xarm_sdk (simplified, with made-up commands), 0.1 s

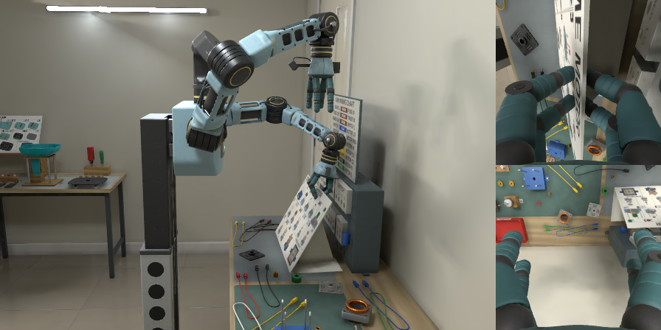R 403 -280 619, 0 0 -100, 0 100 0, 112, tips 19 -66 131, 19 66 131, -19 66 131, -19 -66 131. L 489 102 245, -26 -1 -97, 97 2 -26, 0, tips 19 4 128, 19 -9 129, -19 -9 130, -19 3 130. Base. Camera 148 -1539 713, 4 98 -21, 100 -4 1
right.set_servo_cartesian([402.8, -280.5, 619.1, 179.9, -0.1, 180.0])
right.set_gripper_position(850)
right.move_thumb(18.6, -65.8, 131.2)
right.move_index(18.6, 65.7, 131.2)
right.move_middle(-18.6, 65.7, 131.2)
right.move_ring(-18.6, -65.7, 131.2)
left.set_servo_cartesian([488.5, 102.4, 244.7, -165.1, 0.1, 91.1])
left.set_gripper_position(0)
left.move_thumb(18.6, 3.6, 128.5)
left.move_index(18.6, -9.3, 128.9)
left.move_middle(-18.6, -9.2, 129.6)
left.move_ring(-18.6, 3.3, 130.0)
base.move(0.0, 0.0, 0.0)

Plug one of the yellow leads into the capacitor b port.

right.set_servo_cartesian([402.5, -280.5, 619.2, 179.9, -0.1, 180.0])
left.set_servo_cartesian([465.5, 102.4, 258.1, -165.3, 0.0, 90.8])
left.move_thumb(18.6, -17.3, 114.5)
left.move_index(18.6, 23.7, 105.9)
left.move_middle(-18.6, 25.7, 103.6)
left.move_ring(-18.6, -32.2, 99.3)
